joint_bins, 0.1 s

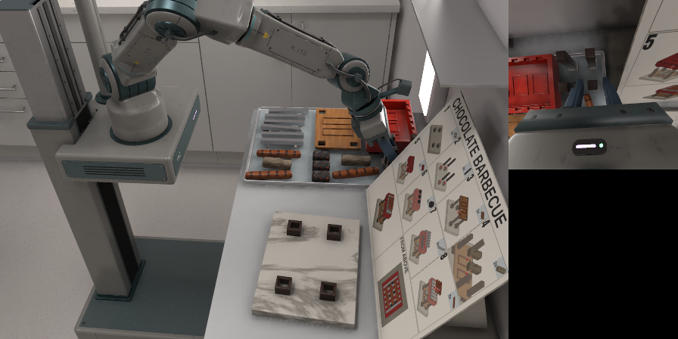R joints -130 -47 -128 96 -58 31 28, 688 -144 963, 50 0 -87, 0 -100 0, 34. Torso joints 523. Base. Camera 521 -1031 1637, -12 76 -63, 99 12 -5

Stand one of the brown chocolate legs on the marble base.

128 128 128 128 128 128 128 79 128 128 128 128
